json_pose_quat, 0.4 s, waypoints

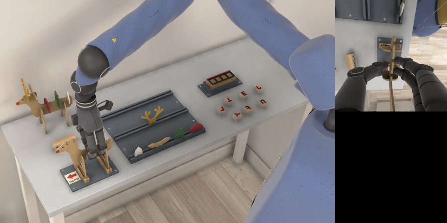R 686 183 97, -9 5 -100, -93 35 10, 14, tips 0 -19 176, 15 17 178, -15 17 178. Camera -151 1002 1416, 40 -59 -70, -79 -61 5
{"arm": {"position": [0.686, 0.183, 0.097], "rotation": [0.022, 0.569, -0.821, -0.043], "gripper": 0.014, "thumb": [0.000, -0.019, 0.176], "index": [0.015, 0.017, 0.178], "middle": [-0.015, 0.017, 0.178]}}

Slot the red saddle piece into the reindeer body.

{"arm": {"position": [0.683, 0.178, 0.140], "gripper": 0.020, "thumb": [0.000, -0.022, 0.176], "index": [0.015, 0.020, 0.178], "middle": [-0.015, 0.020, 0.178]}}
